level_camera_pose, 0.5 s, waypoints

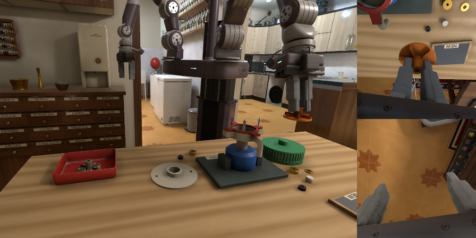R -277 78 1085, 0 100 0, 69 0 -72, 94. L 295 92 467, 3 96 -29, 100 0 9, 18. Base. Camera 305, 1 27 96, 100 -3 0
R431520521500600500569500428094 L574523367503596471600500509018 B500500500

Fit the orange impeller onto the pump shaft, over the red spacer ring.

L548526384498596471600500492000
